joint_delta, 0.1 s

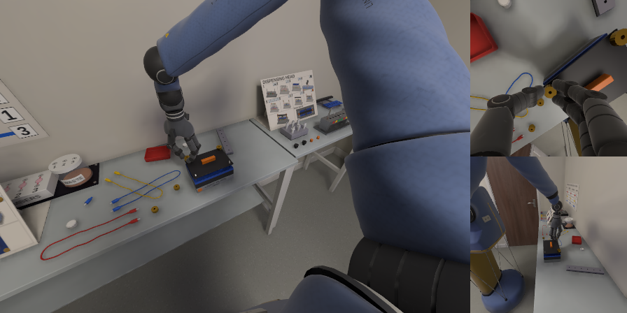R joints 128 19 -130 111 -53 24 -55, 708 -61 119, 0 0 -100, -60 -80 0, 13, tips 0 -19 176, 15 16 178, -15 17 178. Torso joints 618. Base. Camera 135 -38 591, 69 -29 -66, -39 -92 0

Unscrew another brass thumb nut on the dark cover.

R518486473504534507267488t500511496i500495498m500492497 B500500500
